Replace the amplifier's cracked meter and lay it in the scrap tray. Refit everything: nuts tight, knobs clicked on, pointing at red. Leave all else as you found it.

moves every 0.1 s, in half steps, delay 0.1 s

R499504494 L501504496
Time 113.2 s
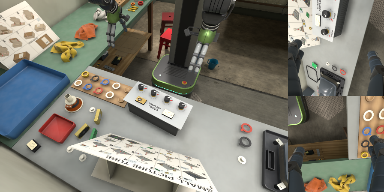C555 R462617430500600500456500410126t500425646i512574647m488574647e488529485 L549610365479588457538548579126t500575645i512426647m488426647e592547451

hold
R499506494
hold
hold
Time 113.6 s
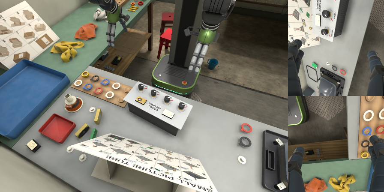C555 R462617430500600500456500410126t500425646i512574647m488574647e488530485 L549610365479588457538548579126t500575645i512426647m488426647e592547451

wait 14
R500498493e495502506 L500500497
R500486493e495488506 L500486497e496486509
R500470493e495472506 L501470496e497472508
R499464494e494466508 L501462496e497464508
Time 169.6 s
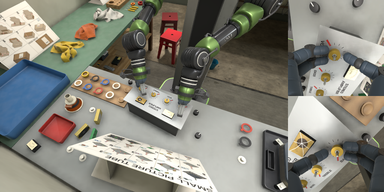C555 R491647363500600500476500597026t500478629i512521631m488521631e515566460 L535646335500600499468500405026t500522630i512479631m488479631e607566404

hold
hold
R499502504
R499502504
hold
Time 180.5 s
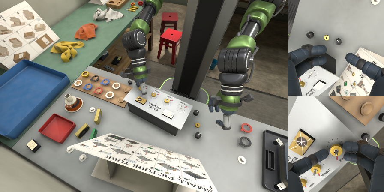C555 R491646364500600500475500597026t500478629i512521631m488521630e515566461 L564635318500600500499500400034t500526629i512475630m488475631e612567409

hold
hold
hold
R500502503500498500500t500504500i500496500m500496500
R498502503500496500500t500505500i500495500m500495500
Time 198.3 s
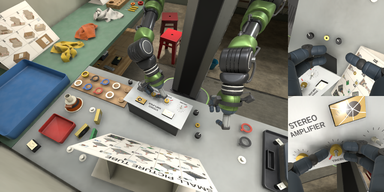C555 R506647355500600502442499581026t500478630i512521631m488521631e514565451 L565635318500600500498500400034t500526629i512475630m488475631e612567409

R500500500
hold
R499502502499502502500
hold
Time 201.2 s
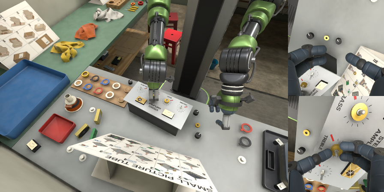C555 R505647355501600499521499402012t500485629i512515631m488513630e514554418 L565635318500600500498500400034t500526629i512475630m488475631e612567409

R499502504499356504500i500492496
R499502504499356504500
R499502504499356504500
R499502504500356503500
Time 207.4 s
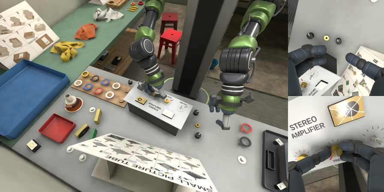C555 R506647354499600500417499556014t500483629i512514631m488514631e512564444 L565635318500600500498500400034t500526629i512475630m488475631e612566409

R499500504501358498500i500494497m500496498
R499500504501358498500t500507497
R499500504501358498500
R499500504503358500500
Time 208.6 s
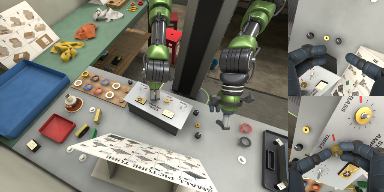C555 R506647355501600499531499405013t500484629i512514631m488514630e515555420 L565635318500600500498500400034t500526629i512475630m488475631e612567409

R499500504500356503500
R499500504499356502500
R499500504499358502500
R499500502499358502500m500494497
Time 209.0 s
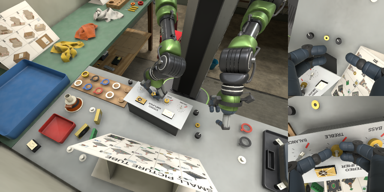C555 R506646355501600500591499459013t500484629i512514631m488515631e518561432 L565635318500600500498500400034t500526629i512475630m488475631e612567409

R500500503499358502500
R500500503499356502500
R500500503497356500500
R500500503497364500500
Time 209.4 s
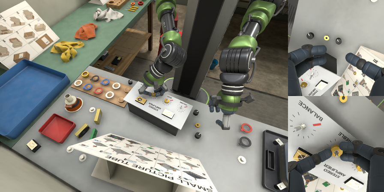C555 R506646354500600502592499540013t500484629i512514631m488514631e518565447 L565635318500600500498500400034t500526629i512475630m488475631e612567409

R499500502494404501500
hold
hold
hold
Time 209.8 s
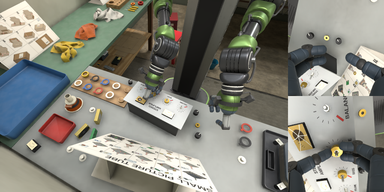C555 R506646354499600501559500581013t500484629i512514631m488514631e517566453 L565635318500600500498500400034t500526629i512475630m488475631e612567409

hold
Rt500504498i500495497m500496497
R499500504498510499500t500501499i500498499m500498499
R499502504500548497500t500499500i500501500m500501500
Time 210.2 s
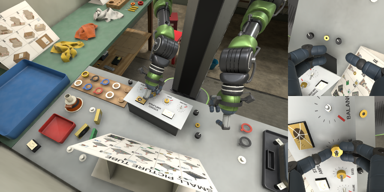C555 R506646354499600500560500580013t500484629i512514631m488515631e517566453 L565635318500600500498500400034t500526629i512475630m488475631e612567409

R499502504500590497500t500498500i500502500m500502500
R499502504498622499500t500497500i500504500m500504500
R500500503499634502500t500496500i500505500m500505500
R499498502499638502500t500495500i500506500
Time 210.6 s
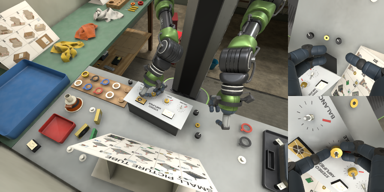C555 R505647355501600500594499533020t500480629i512517631m488518631e518564445 L564635318500600500498500400034t500526629i512475630m488475631e612567409

R499498502500638500500t500497500i500504500m500503500
R500500503500638500500t500499500
R500500503503638500500
R500500503503638500500
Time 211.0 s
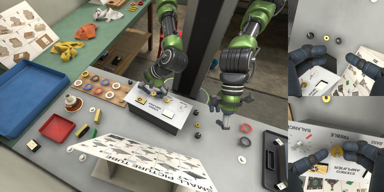C555 R506647355500600499589499454026t500478629i512521631m488521631e518560430 L565635318500600500498500400034t500526629i512475630m488475631e612567409

R499498504501638498500
R499498504501638498500
R501498506501638498500
R501498506501636498500
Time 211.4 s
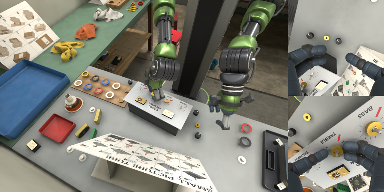C555 R506647355499600499529499404026t500478629i512521631m488521631e515554419 L565635318500600500498500400034t500526629i512475630m488475631e612567409

R501498506500638497500
R500498503500638497500
R500500503500638497500
R500500503500638497500
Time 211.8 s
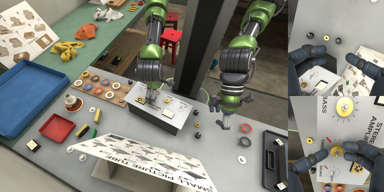C555 R506647355499600500451499413026t500478629i512521631m488521631e510554419 L565635318500600500498500400034t500526629i512475630m488475631e612567409

R500500503498638499500
R500500503498638499500
R500500503498638499500
R500500503497638498500
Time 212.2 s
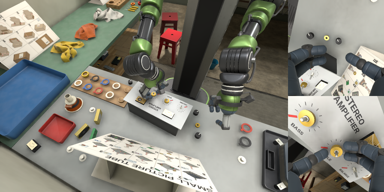C555 R506646355499600501403499475026t500478629i512521631m488521631e508559430 L565635318500600500498500400034t500526629i512475630m488475631e612567409

R500500503497638498500
R499500502497638500500
R499500502497638500500
R499502502497636500500
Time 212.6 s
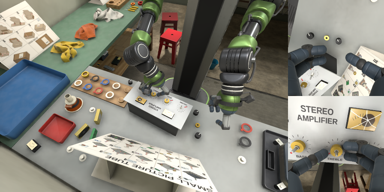C555 R506646355500600502415499553026t500478629i512521631m488521631e512564445 L565635318500600500498500400034t500526629i512475630m488475631e612567409

R499500502496630502500
R499500502494592501500
R498500499494550501500
hold
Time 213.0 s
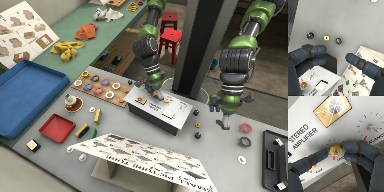C555 R506646354501600500459500591026t500478629i512521631m488521631e515566453 L565635318500600500498500400034t500526629i512475630m488475631e612567409

hold
hold
R499500504
hold
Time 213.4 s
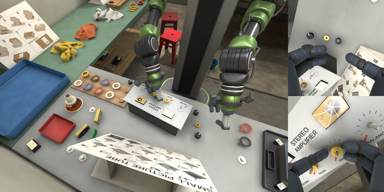C555 R506646354500600500461500592026t500478629i512521631m488521631e515566454 L564635318500600500498500400034t500526629i512475630m488475631e612567409

hold
R499502504500498500500t500505500i500495500m500495500
R498502503500496500500
R498502503500494500500t500505500i500495500m500495500
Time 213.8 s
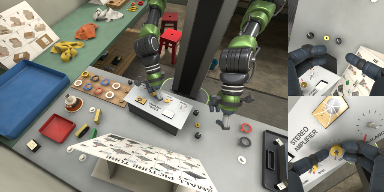C555 R506646354500600500460500592020t500481629i512518631m488518631e515566454 L565635318500600500498500400034t500526629i512475630m488475631e612567409

R499500502500494500500t500505500i500494500m500495500
R500500503500494500500t500499500i500495500m500495500
R499500504500490500500t500499500i500499500m500495500
R499500504500472500500t500502499i500498499m500499499
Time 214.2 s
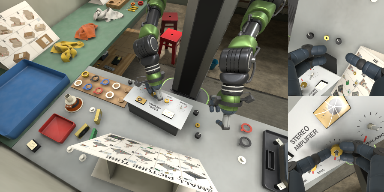C555 R506646354500600500456500590015t500482630i512514632m488513631e515566453 L565635318500600500498500400034t500526629i512475630m488475631e612567409

R500502503500448500500t500506497i500497497m500499498
R500502503500414500500t500509496i500495497m500498498
R500502503500386500500t500506497i500496498
R499500504500368500500i500495498
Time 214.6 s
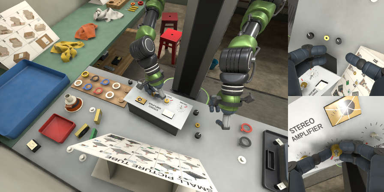C555 R506646355499600500423499564012t500484629i512514631m488513630e513565448 L565635318500600500498500400034t500526629i512475630m488475631e612566409

R499500504500360500500
R499502504501358498500t500505497i500494497m500497498
R499502504501358498500t500506497m500496498
R499500504501358498500
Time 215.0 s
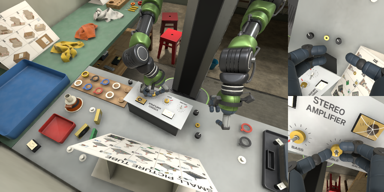C555 R506646355499600499401499487012t500485628i512514631m488513630e509561434 L565635318500600500498500400034t500526629i512475630m488475631e612566409

R499500504503358500500
R499500504503358500500i500494497
R499500504502358501500
R501500506502356501500
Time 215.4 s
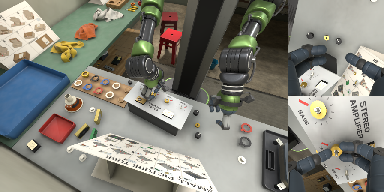C555 R506646355500600499442499418012t500485628i512514631m488513630e509555421 L565635318500600500498500400034t500526629i512475630m488475631e612567409

R501500506502356501500
R499500504502356501500
R499500504500358503500
R499500504500358503500
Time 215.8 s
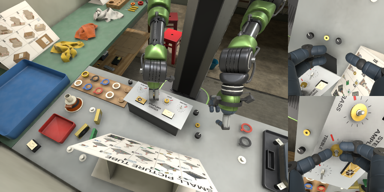C555 R506646355501600499521499402012t500485628i512514631m488513630e514554418 L564635318500600500498500400034t500526629i512475630m488475631e612567409

R499500504499358504500
R499502504500356503500
R499502504498356503500
R499502504499356502500
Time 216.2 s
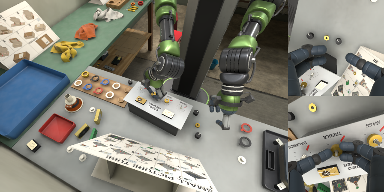C555 R506646354501600500586499450012t500485628i512514631m488513630e518559428 L565635318500600500498500400034t500526629i512475630m488475631e612567409

R499502504498356503500
R499500504498356503500
R499500504498356503500
R499500504497356500500
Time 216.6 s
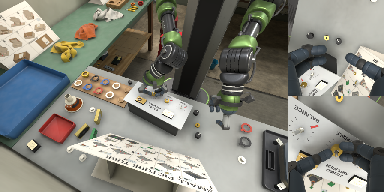C555 R506646354501600501595499530012t500485628i512514631m488513630e518564444 L565635318500600500498500400034t500526629i512475630m488475631e612567409

R500498503496364502500
R498492503496404502500
R498482503494448501500
R498468503
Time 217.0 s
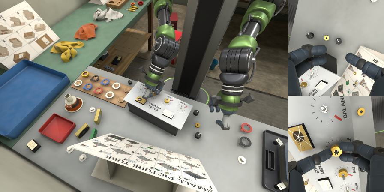C555 R506645354500600501560499580012t500485628i512514631m488513630e517566453 L565635318500600500498500400034t500526629i512475630m488475631e612567409

R496460505497498500500 L496502505
R489462514497514500500t500505498i500493496 L482502514500506500500
R478472533498530499500 L461504526500512500500
R456486562498556499500 L433504543500520500500
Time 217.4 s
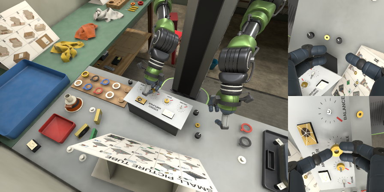C555 R504639356500600500564500577011t500485628i512514631m488513630e517566457 L562635319500600500495500400034t500526629i512475630m488475631e612567409

R438496586500580500500 L411506556500526500500
R424502603500596500500 L395506567500530500500
R417504608500604500500 L387506571500534500500
R415506611500606500500 L383506573500534500500
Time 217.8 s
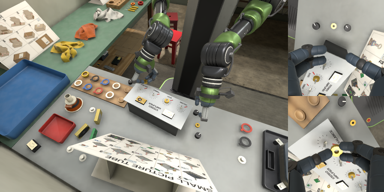C555 R493638372501600499593500537011t500485628i512514631m488513630e517567465 L546636329501600500479500402034t500526629i512475630m488475631e611567407

R415508611502606501500 L385506571500536500500
R414516608502600501500 L389506569502534501500
R412530604502588501500t500504499m500495497 L397508565502532501500
R412552592502564501500 L421514553502524501500
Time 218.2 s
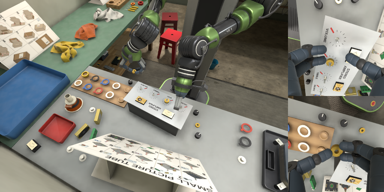C555 R479640390501600499598499479012t500485628i512514631m488513630e518566470 L527637340501600500460500408034t500526629i512475630m488475631e606566404

R413572580502542501500 L445518537500516503500
R415588567502522501500 L473518520
R417598558 L488510509
R418602554
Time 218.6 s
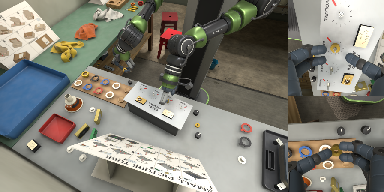C555 R464653402501600500592499460012t500484629i512514631m488513630e518566468 L520639345500600500454500411034t500526629i512475630m488475631e603566403

R423602550 L499502504500500500500
R437594541
R457584528
R476570515
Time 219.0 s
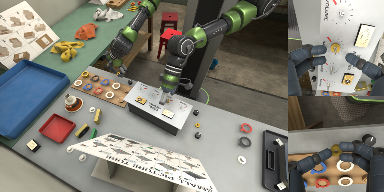C555 R453669409500600500592499460012t500484629i512514631m488513630e513566460 L520639345500600500454500411034t500526629i512475630m488475631e603566403

R490554507
R498534503
hold
R499506502
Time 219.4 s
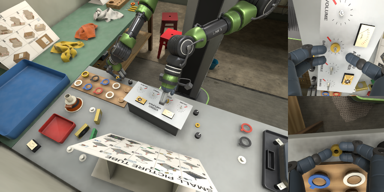C555 R452676409500600500592500460012t500484629i512514631m488513630e510566456 L520639345500600500454500411034t500526629i512475630m488475631e603566403

hold
hold
Rt500504498i500495497m500497498 L498516503t500496500i500504500m500505499
R499502502500502500500t500501499i500498499m500499499 L498532503t500495500i500505500
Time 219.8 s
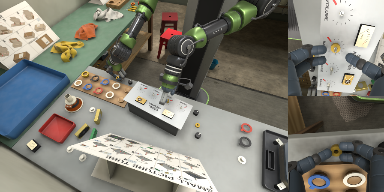C555 R452676409500600500592500460012t500484629i512514630m488513630e509566456 L520640345500600500454500411032t500525629i512476630m488476631e603566403

Rt500499500i500501500m500501500 L498542503t500495500m500505500
R499500502500500500500t500498500i500502500m500502500 L499540502t500495500i500505500m500505500
R500480503500498500500t500497500i500504500m500504500 L499526502500498500500t500495500i500505500m500505500
R504456501t500496500i500505500m500505500 L500514503500496500500t500495500i500505500m500505500
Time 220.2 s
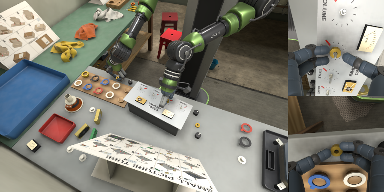C555 R452676409500600500592500460016t500482629i512516631m488515630e510566456 L520646345500600500454500411019t500519629i512482630m488483630e601566402

R523428490t500492500i500509500m500510500 Lt500495500i500505500m500505500
R542410477 L499500504500494500500t500495500i500505500m500500501
R562400464 L499500504500494500500t500499500i500499500m500501500
R574396458 L499502504500490500500t500497498i500501499m500502499
